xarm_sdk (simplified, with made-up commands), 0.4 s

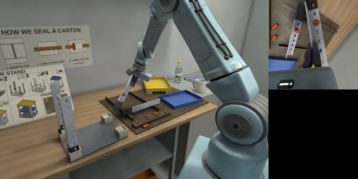R 567 -208 171, 33 15 -93, 89 26 36, 2. Base. Camera 90 480 480, 52 -77 -38, -83 -56 -1
arm.set_servo_cartesian([567.2, -207.7, 170.6, 158.7, -2.6, 107.2])
arm.set_gripper_position(23)
base.move(0.0, 0.0, 0.0)

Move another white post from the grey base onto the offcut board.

arm.set_servo_cartesian([560.6, -235.2, 149.8, 160.7, -17.6, 97.3])
arm.set_gripper_position(0)
